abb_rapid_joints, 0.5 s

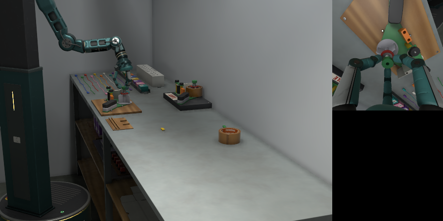R joints 58 17 78 -33 -73 -121, 263 -403 912, 0 0 -100, 40 92 0, 31, tips 0 -24 153, 21 12 153, -21 12 152. Torso joints 835. Base. Camera -2024 -1818 1526, 86 43 -27, 45 -89 0
MoveAbsJ [58.1,17.4,77.8,-33.5,-73.1,-121.1], vmax, fine, tool0;
g_MoveTo 31.3;
Set_thumb [0.0,-24.2,152.9];
Set_index [20.7,11.9,152.7];
Set_middle [-20.6,11.9,152.0];
Set_torso [835.5];
Set_base [0.0,0.0,0.0];

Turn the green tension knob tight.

MoveAbsJ [59.7,14.6,81.7,-27.0,-66.0,-135.3], vmax, fine, tool0;
g_MoveTo 31.7;
Set_index [20.8,11.9,152.7];
Set_middle [-20.2,12.2,152.0];
Set_base [0.1,0.0,0.0];
